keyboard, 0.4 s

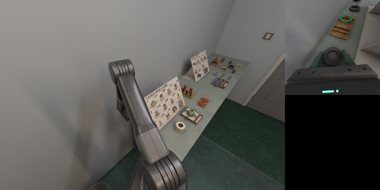R -52 771 688, 22 66 72, 96 0 -29, 62. Base. Camera 789, 0 64 77, 100 0 0

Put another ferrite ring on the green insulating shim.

> d1 r32 s14 x12
